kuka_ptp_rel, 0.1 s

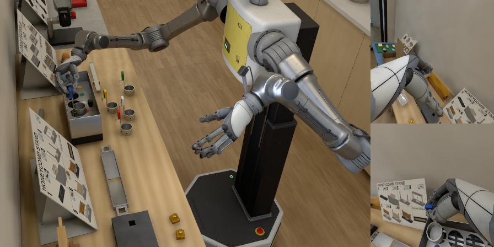R joints 35 31 -21 92 60 -55 45, 748 -129 252, -3 76 -65, 100 4 -1, 7, tips 16 37 134, 26 60 135, 7 60 136, -11 46 60. L joints -26 66 61 136 -117 77 -76, 428 479 494, 74 -36 -56, -41 -91 5, 104, tips 9 10 133, 25 -112 135, 6 -113 135, -11 -113 131. Torso joints 850. Base. Camera 769 1286 1267, -26 -71 -65, -95 30 6

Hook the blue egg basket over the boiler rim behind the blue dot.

R: PTP_REL {A1 -0.12, A2 -0.39, A3 -0.22, A4 -0.81, A5 0.01, A6 0.61, A7 -0.68}
R: GRIP(0.0)
L: PTP_REL {A1 -0.02, A2 -0.04, A3 -0.01, A4 -0.05, A5 0.00, A6 -0.05, A7 -0.06}
